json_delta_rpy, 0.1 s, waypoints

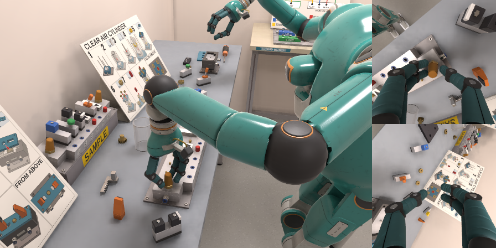R 455 -355 1074, 59 48 -65, 41 51 75, 26, tips 0 -22 145, 12 21 147, -12 21 147. L 465 340 911, -2 0 -100, 59 81 -2, 21, tips 0 20 146, 12 -19 147, -12 -19 147. Base. Camera 293 911 1438, 18 -83 -53, -98 -21 0

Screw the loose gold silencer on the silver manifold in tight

{"right": {"position": {"x": -0.5, "y": 0.0, "z": 0.7}, "rotation": {"roll": -0.3, "pitch": -0.2, "yaw": 0.5}, "thumb": {"thumb_x": 0.0, "thumb_y": 0.2, "thumb_z": 0.0}, "index": {"index_x": 0.0, "index_y": -0.8, "index_z": -0.9}, "middle": {"middle_x": 0.0, "middle_y": -1.4, "middle_z": 0.0}}, "left": {"position": {"x": -2.2, "y": 0.5, "z": 0.5}, "rotation": {"roll": 0.9, "pitch": -0.2, "yaw": 49.3}, "grip": 0.16, "thumb": {"thumb_x": 0.0, "thumb_y": -0.1, "thumb_z": 0.0}, "index": {"index_x": 0.0, "index_y": 0.1, "index_z": 0.0}, "middle": {"middle_x": 0.0, "middle_y": 0.9, "middle_z": -0.1}}, "base": {"forward": -0.1, "left": 0.4, "turn_left": 0.0}}
